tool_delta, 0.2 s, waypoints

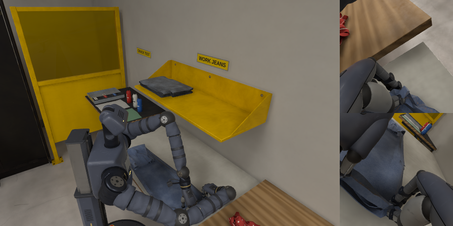R 219 1042 923, -14 97 20, -55 -25 80, 3, tips 16 33 124, 21 50 125, 5 52 126, -13 47 122, -28 49 110. L 92 1041 828, -17 98 2, -56 -12 82, 1, tips 15 -35 125, 21 -49 125, 5 -54 126, -13 -49 122, -28 -49 109. Base. Camera 1832, 0 45 89, 100 -1 0

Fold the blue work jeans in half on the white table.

R501518475502499500497t503529488i498481492m500490495r500500500l500500500 L506516476507502501499t502480493i498509497m499507497r500502499l500500500 B500500500
